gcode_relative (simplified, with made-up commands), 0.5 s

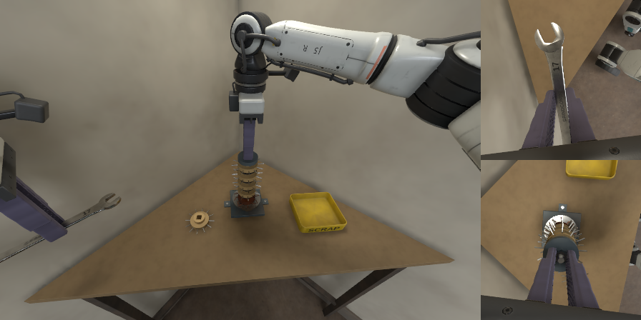R 525 -84 224, 0 0 -100, -99 13 0, 16. L 359 290 221, 0 -1 -100, -80 -60 0, 17. Base. Camera 155 -12 507, 76 -11 -64, -14 -99 0

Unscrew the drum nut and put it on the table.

T1 G91 G1 X0.7 Y0.0 Z0.1 A0.0 B0.1 C60.8 S0.1
T2 G91 G1 X0.0 Y0.0 Z0.0 A0.0 B0.0 C0.0 S0.0
